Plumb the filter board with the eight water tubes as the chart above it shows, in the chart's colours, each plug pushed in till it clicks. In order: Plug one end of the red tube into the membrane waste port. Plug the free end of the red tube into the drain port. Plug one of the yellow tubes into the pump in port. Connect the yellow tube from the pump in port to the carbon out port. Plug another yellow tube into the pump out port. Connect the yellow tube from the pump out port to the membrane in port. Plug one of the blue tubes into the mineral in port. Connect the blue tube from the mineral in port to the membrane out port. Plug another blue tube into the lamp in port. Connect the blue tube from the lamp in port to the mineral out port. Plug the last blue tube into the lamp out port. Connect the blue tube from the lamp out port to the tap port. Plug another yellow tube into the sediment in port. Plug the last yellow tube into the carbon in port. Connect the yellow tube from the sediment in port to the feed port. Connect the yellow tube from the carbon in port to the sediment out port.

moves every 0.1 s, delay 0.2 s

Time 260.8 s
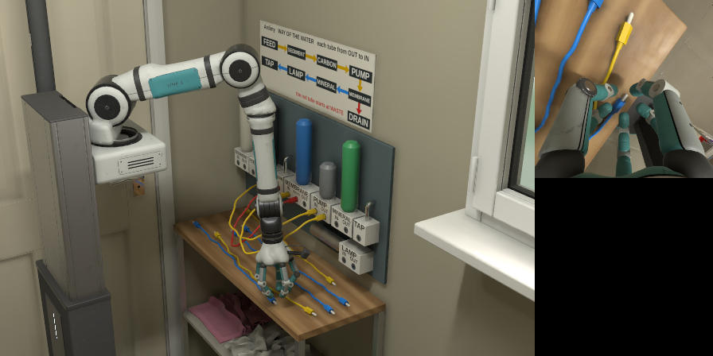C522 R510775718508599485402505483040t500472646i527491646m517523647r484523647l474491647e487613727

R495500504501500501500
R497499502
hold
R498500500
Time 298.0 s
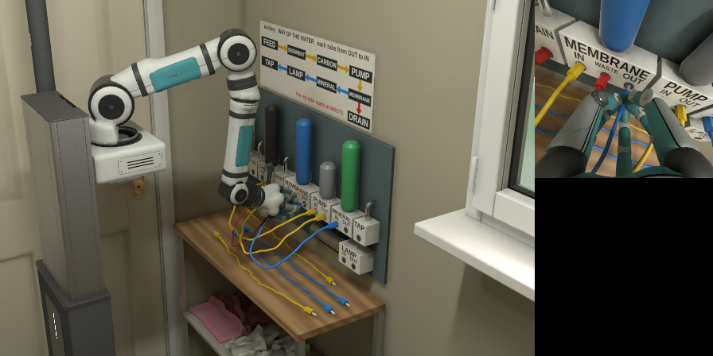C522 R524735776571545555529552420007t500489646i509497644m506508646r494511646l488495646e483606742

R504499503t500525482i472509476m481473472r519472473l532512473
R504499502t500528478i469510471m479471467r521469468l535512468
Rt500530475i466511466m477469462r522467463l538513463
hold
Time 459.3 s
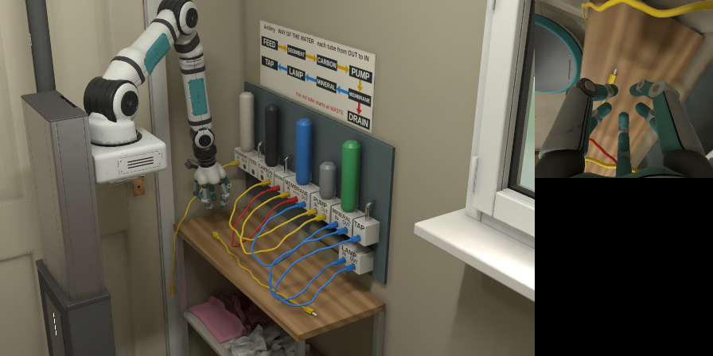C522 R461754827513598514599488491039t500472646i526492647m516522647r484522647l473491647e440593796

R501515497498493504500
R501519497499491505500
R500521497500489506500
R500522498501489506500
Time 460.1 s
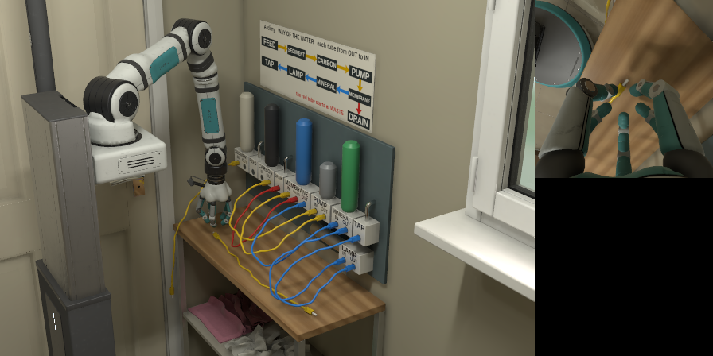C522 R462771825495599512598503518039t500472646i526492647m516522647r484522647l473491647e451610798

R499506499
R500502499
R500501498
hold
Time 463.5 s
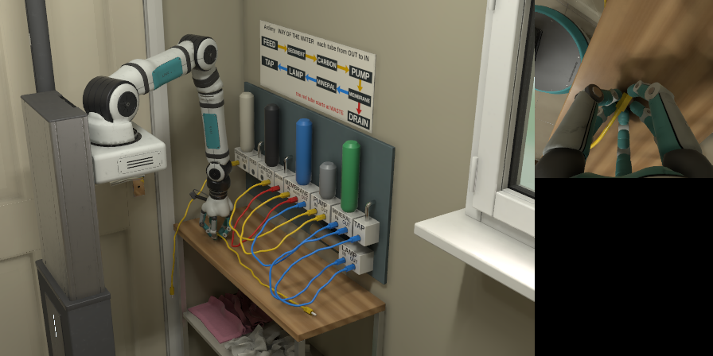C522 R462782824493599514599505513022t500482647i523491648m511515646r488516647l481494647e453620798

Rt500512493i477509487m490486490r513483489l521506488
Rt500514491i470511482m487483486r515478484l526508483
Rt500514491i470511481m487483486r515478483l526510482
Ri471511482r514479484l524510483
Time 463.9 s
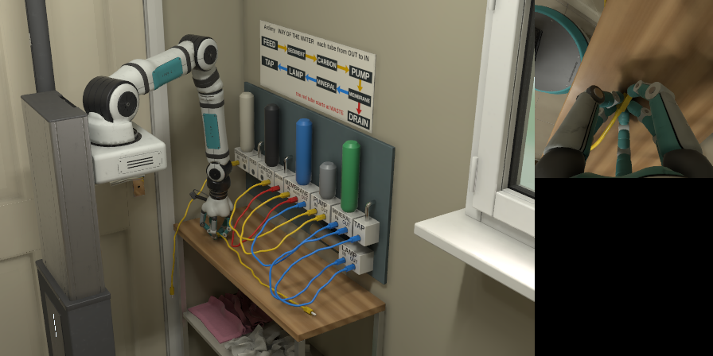C522 R462782824493599514599505513014t500486644i522491647m508510644r490515646l483494646e453620798

hold
Rt500517489i467512477m484479481r517474478l529512477
R498502495t500523483i460515467m480473471r521467468l536515467
R498499495t500524482i458515465m479472469r522466466l537515465
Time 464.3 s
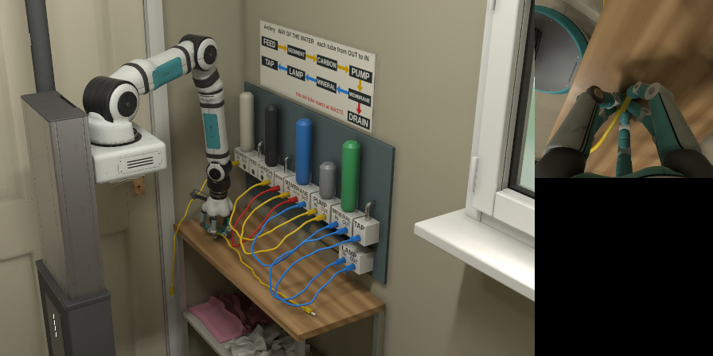C522 R462782824493599514599505513012t500487644i521492647m508510644r491515646l484494646e453620798

R498496495i461514466m480471468r520465465l535517466
R498493496i466511470r520466466l535515466
R498485497r520467466
R498477499
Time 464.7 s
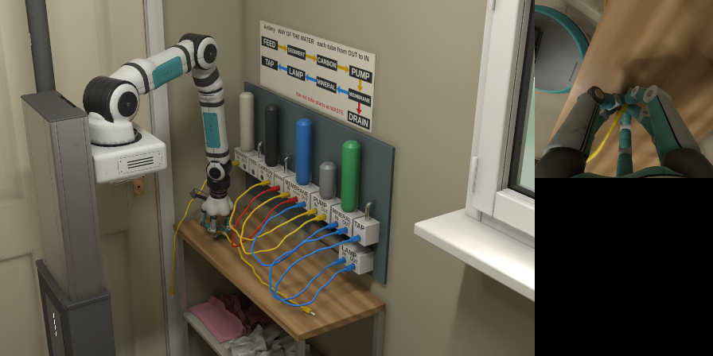C522 R462781824493599513599505513010t500489642i514496643m505512644r493515645l487493644e453618798

R498469500
R497460502l534517467
R494450505
R492443508501501500500
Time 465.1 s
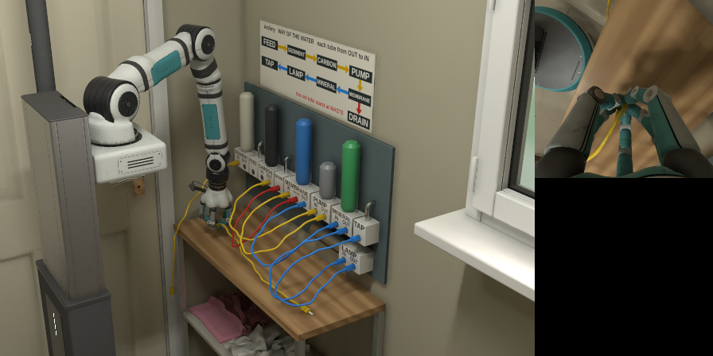C522 R461772824494599513599505513010t500489642i514496643m505512644r493515645l488492644e451611797

R492443509503505496500
R492445509505510493500
R491448509507513491500
R492452507508514490500i465510469m483469468
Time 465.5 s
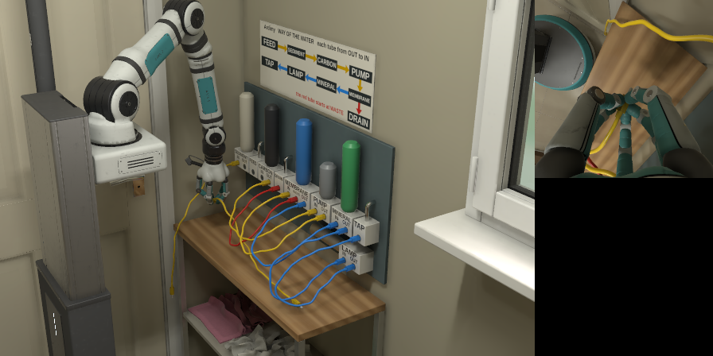C522 R459749828497599515599502510010t500489642i514496643m505512644r494515645l488493644e443590792

R494461504507513491500
R496469503507510493500
R496473503507509494500
R495466504510510493500
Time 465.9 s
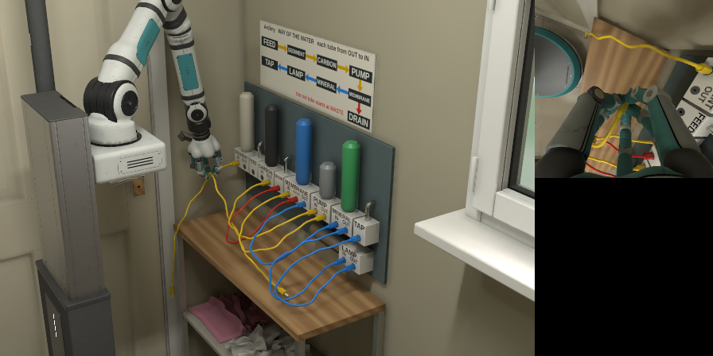C522 R456728832514596524599488490010t500489642i514496643m505512644r494515645l488493644e430573784

R494455504512513491500
R493446505514516489500
R494441504514518488500
R495439504514519489500i465510468m483468468r520467467l533518467
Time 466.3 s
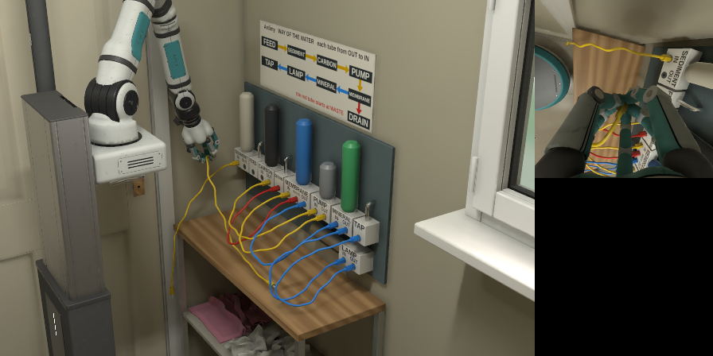C522 R455713835529590534594480472010t500489642i514496643m505512644r494515645l488493644e421564776

R496439503513520490500
R497439502513522492500
R498439500513523494500
R498438498512525497500
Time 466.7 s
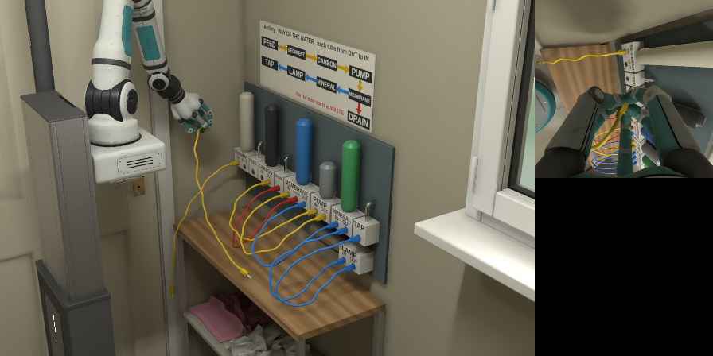C522 R453687837553575539578475443010t500489642i514496643m505512644r494515645l488493644e408553760

R498438496511527501500
R496445489510525504500
R494456480509523506500
R495489478506516504500
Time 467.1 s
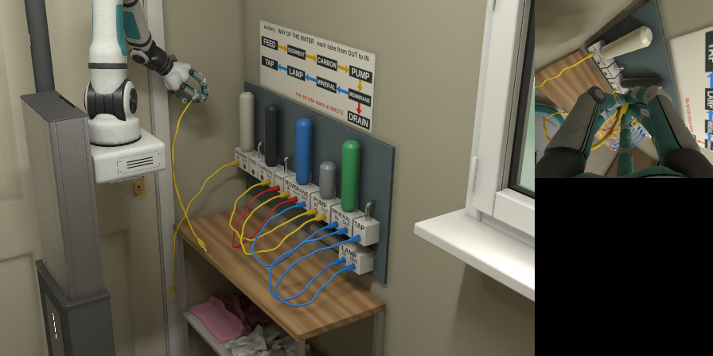C522 R453660836569566529551485415010t500489642i514496643m505512644r494515645l488493644e403549744

R499530482
R503556489
R505562493
R506562493i464510467m484468468l533518468
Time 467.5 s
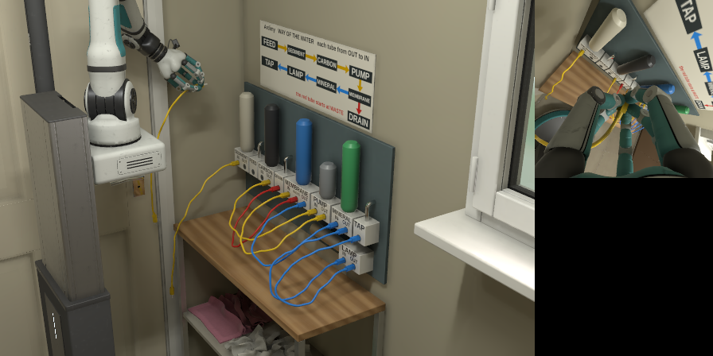C522 R451656828571568520531496405010t500489642i514496644m505512644r494515645l488493644e402548738

R507561493500500501500
R509560493
R511560493
R514559493
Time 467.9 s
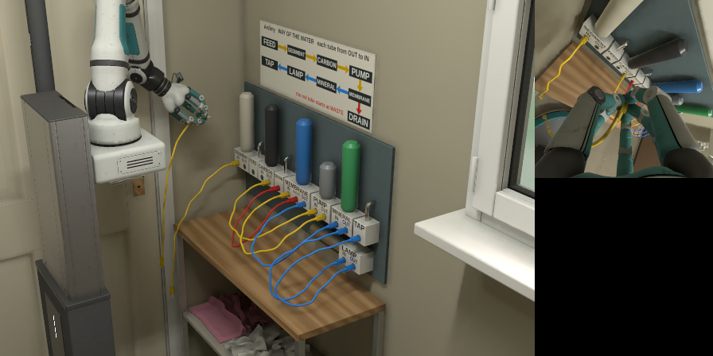C522 R453686826571568519530495405010t500489642i514496644m505512644r494515645l488493644e405556767

R519557492
R526554494
R533551496
R539545504
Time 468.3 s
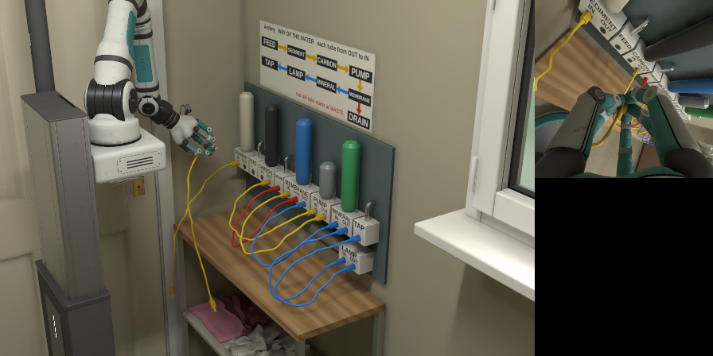C522 R459708823571568518530495405010t500489642i514496644m505512644r494515645l488493644e410568784

R543538512
R540528516
R533517515i464511466m485467468r519467468l532519468
R523507512
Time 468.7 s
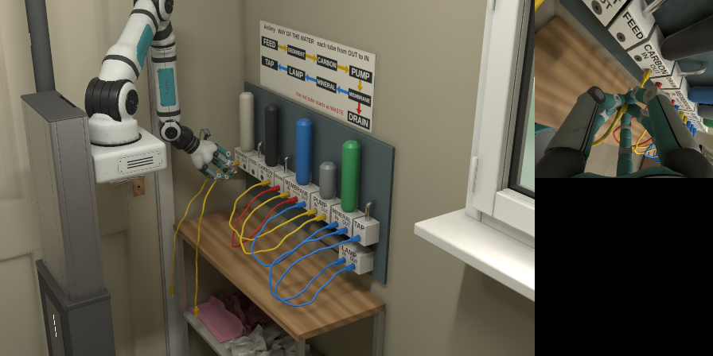C522 R475729825571568519530495405010t500489642i514496644m505512644r494515645l488493644e425585797

R515502509
R509501505
R506500502
R503499500
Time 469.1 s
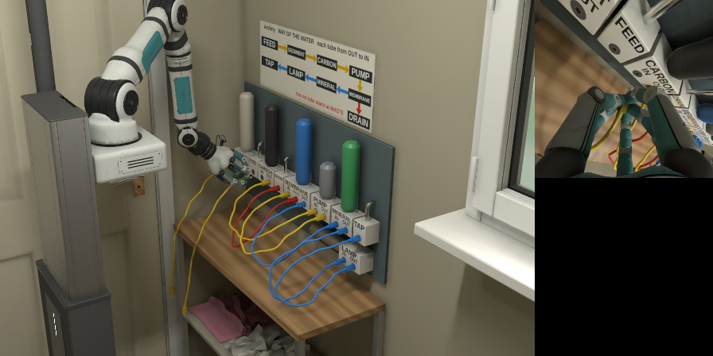C522 R486734831571568519530495405010t500489642i514496644m505512644r494515645l487493644e433592799

hold
hold
hold
Ri464511465
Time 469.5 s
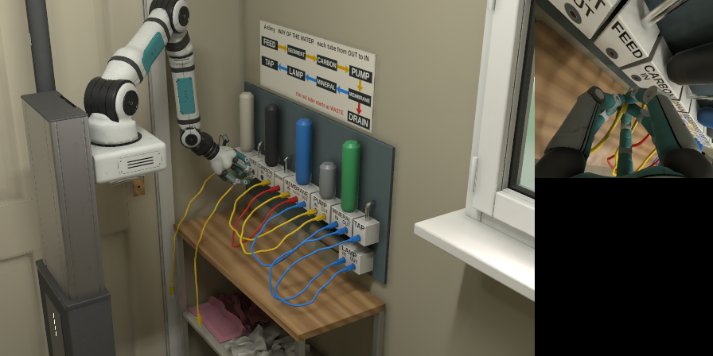C522 R488735832571568519530495405010t500489642i514496644m505512644r494515645l487493644e434592799

hold
hold
R504499502501502498500
R508499506502503497500
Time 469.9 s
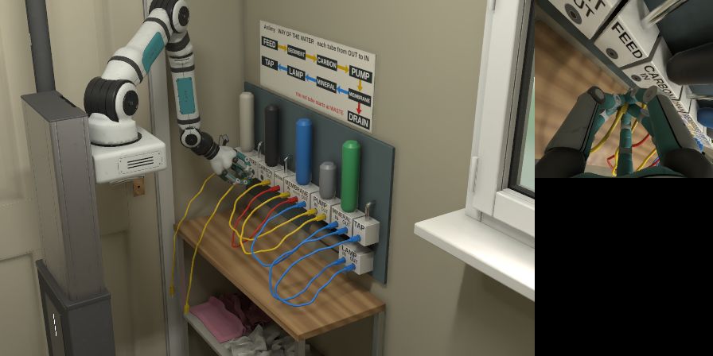C522 R488735832571568519530495405010t500489642i514496644m505512644r494515645l487493644e434592799

R509500506501502498500
R509501503
R508501501
R505501499
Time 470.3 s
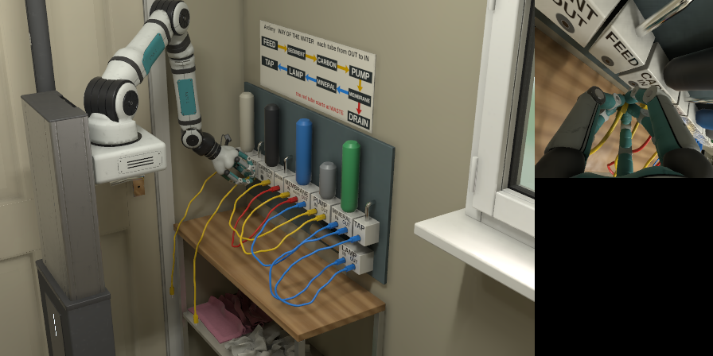C522 R491735834573566518528495404010t500489642i514496644m505512644r494515645l487493644e434594800

R503501498i463511464m486466468
R502502498
R502501498
R502499499i463512463m484468469r517467469l532519469
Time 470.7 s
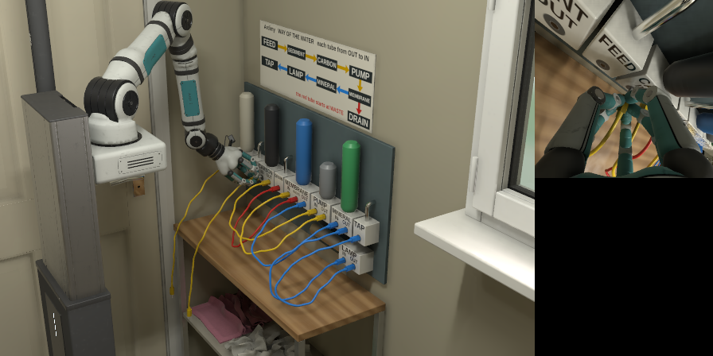C522 R493736834573566518527495404010t500489642i514496644m505512644r494515645l487493644e436596799

R502499500
R502499501
R503498502
R504498503
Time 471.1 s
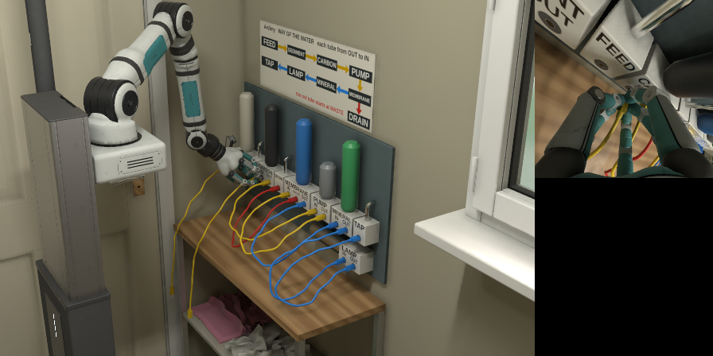C522 R494736834573566518527495404009t500489642i514495644m507510643r495515645l488493644e437596799

R505499503
R504499503
R503499502i463512462m483469470
hold
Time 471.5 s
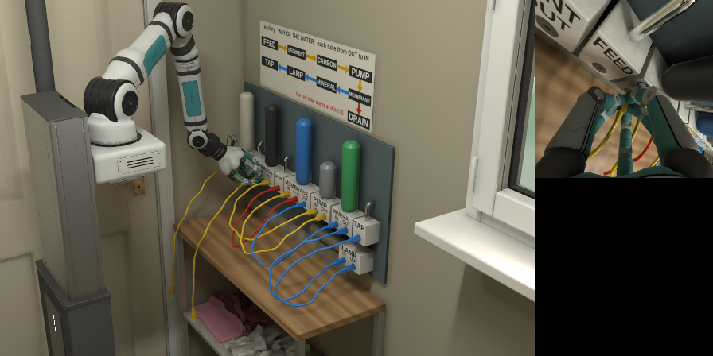C522 R495736835573566517527495404009t500489642i514495644m507510643r495515645l487493644e437596799

hold
hold
R500499499
hold
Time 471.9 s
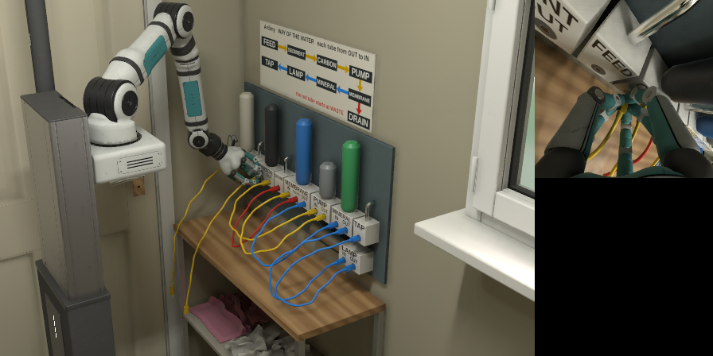C522 R495736835573566518527495404009t500489642i513496644m507510643r494515645l487493644e437596799

hold
Ri463512460l532518469
R500499498
hold
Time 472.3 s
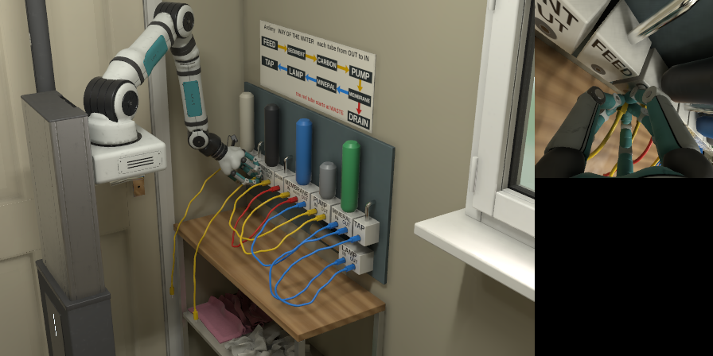C522 R495736835573566518527495404009t500489642i513496644m507510643r494515645l487493644e437596799

hold
Rm482470470r516467470
Rt500520485i465511465m483473474r517471474l530515473
R500499500t500509494i482506487m492486490r508485490l515508490
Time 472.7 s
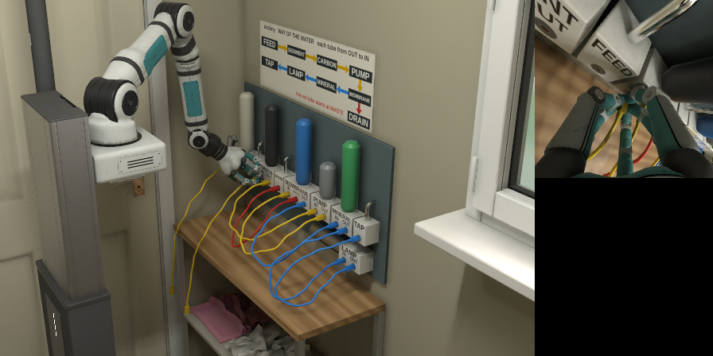C522 R495736835573566518528495404009t500489642i513495644m507510643r494514645l487493644e437596799

R501499501t500499500i501500500m500499500r500499500l501500500
R502499501m501500500r499500500l499500500
R502499500m501500500r500500499
R501499499t500500499i502499500m501500500r500500499l500501499
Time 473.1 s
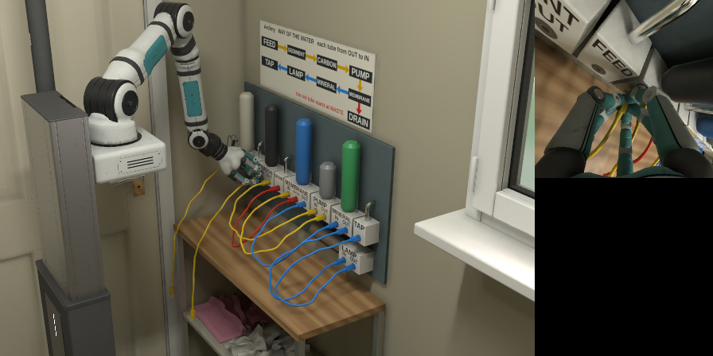C522 R495736835573566518528495404011t500488643i514496644m507510644r494515645l486492645e437596799

Rt500498500i503498501m501501500r500500499l500501499
R499500497502499497500t500497500i505498501m502502500r499501499l499501499
R497500496504497493500i506498501
R496501495505495491500t500499500i506498501l499501499
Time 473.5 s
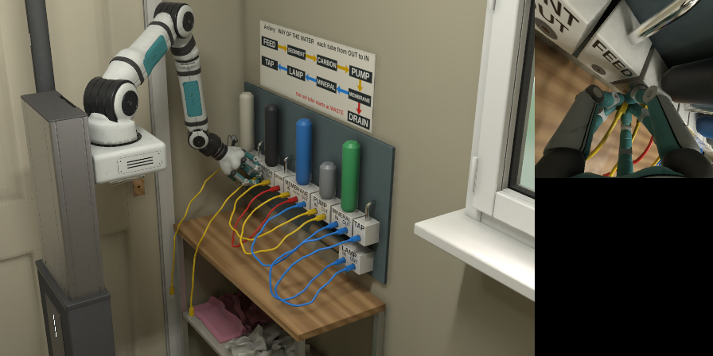C522 R495736835573566518528495404015t500487643i514496644m508512644r492517645l484491645e437596799

R495501495506495490500i502500500
R495501495506495490500i499500500
R495501496506495490500i498501500
R497500497505496493500t500497502i500500501m502502501r498500501l498500501
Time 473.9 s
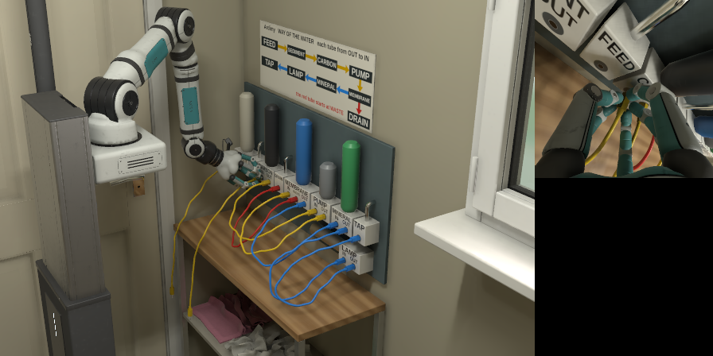C522 R494736834580553528534499406018t500485643i519494644m509513644r492518645l483492644e437603803

Rt500495503i502499502m503504502r497500502l497500502
Rt500494503i503499502m503504502r496501502l496500502
hold
Rt500497501m502502501r498500500l498501501
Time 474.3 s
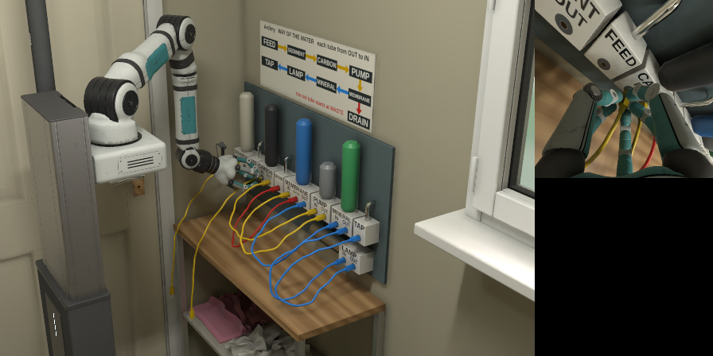C522 R493736834582545534538501407022t500482645i519494645m511515645r490518646l482492645e438606804

Ri501500500
Ri501500500r499500500
hold
Rt500501500i499500500m499500500r500499500l502501500
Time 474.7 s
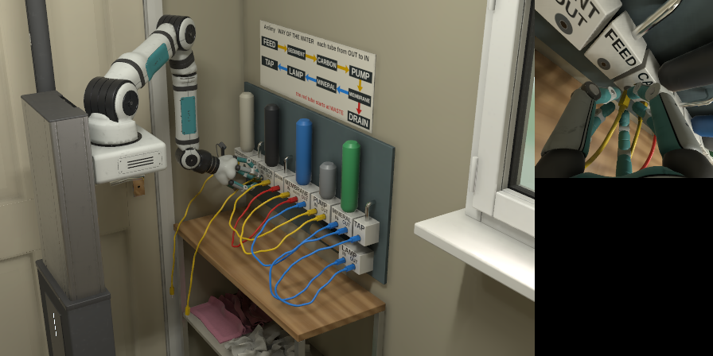C522 R493736834582545534538500407028t500478646i521493647m513518646r487518646l479493647e438606804

R499500498t500505500i496502500m497497500r502496500l505502500
Rl505502500
Rt500505500i495502500m498496500r503496500l506502500
R499499499t500505500i495501500m498496500r503496500l506502500
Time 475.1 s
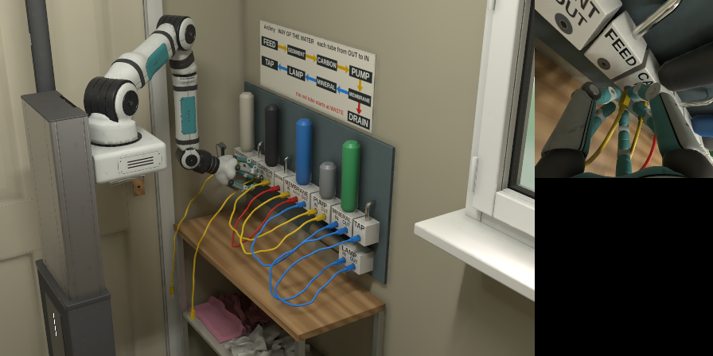C522 R493736834582545534538500407027t500479647i520493647m513518646r487517646l480494647e437607804

Rt500505500i495501500m497496500r503496500l506502499
R500499499t500505500i495501500m497496500r503496500l506502499
R501499499t500505500i499500499m497496500r500500499l501500499
R502498500t500505497i491503495m495494496r505493495l510503495
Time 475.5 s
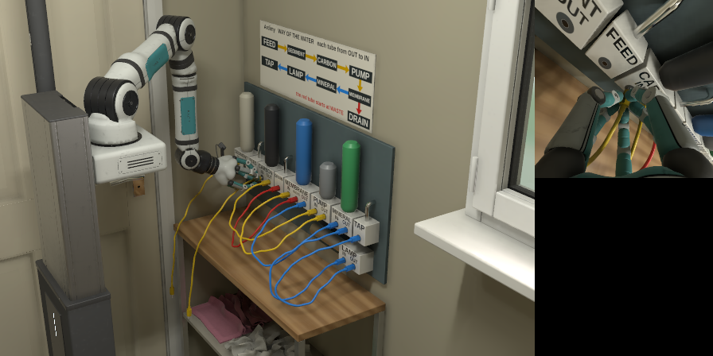C522 R493737834582545534538500407016t500485647i516495647m510513647r490513647l486496648e437607804

R504498501t500517489i475508482m485480483r516479482l526508481
R506498502t500526479i463512468m478469467r524468467l539512465
R508499504t500529476i460513462m477467462r525466462l542513459
R511499506t500528477l541514460
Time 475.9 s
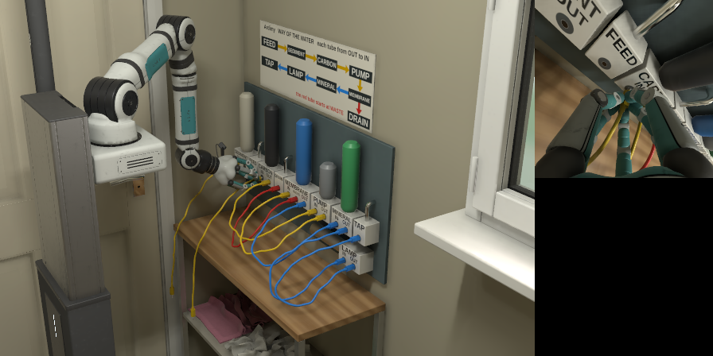C522 R493736834582545534538500407011t500488646i514496646m508512647r491512646l487496647e438607804

R513499507t500527478r524467464l540514460
R515499508
R513500506l540513461
hold
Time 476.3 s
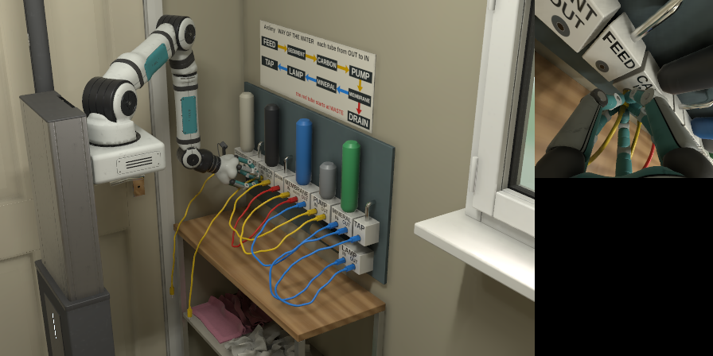C522 R495736835582545534538500407009t500490645i513496646m508510645r492511645l488496646e438607803

hold
hold
hold
hold
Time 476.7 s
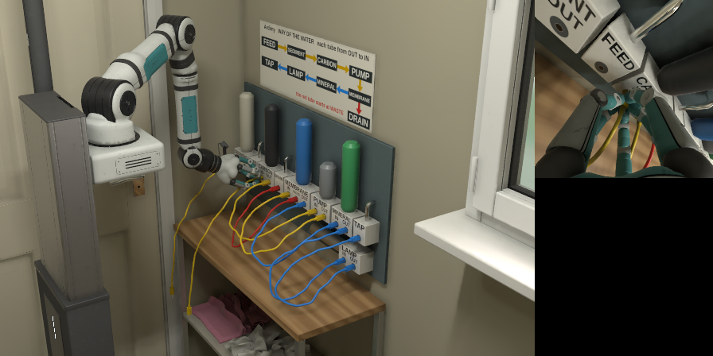C522 R495736835582546534538500407009t500489645i513496646m507510645r491511645l488495646e439606803

hold
hold
hold
hold
